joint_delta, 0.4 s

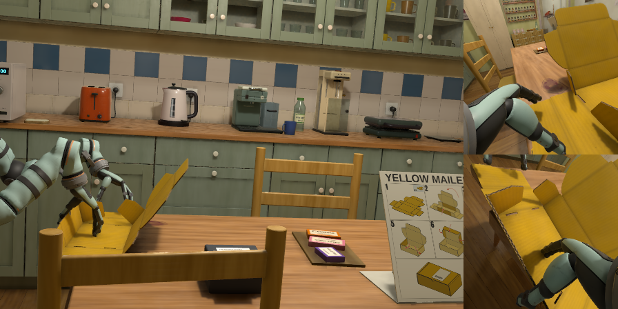R joints 48 3 -19 100 67 -145 79, 502 -42 30, -31 -8 -95, 92 23 -32, 81, tips 13 -6 103, 17 89 104, 3 89 105. L joints 32 34 -5 105 70 -83 66, 570 194 44, 2 -57 -82, -99 -9 4, 81, tips 12 9 104, 17 -84 106, 3 -88 106. Torso joints 158. Base. Camera 738 -1514 460, 11 98 -14, 99 -10 8

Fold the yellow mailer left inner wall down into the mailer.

R501496506470514494499500t500501501i500501500m500513499 L599487435401456458494499t500500500i500496499 T499
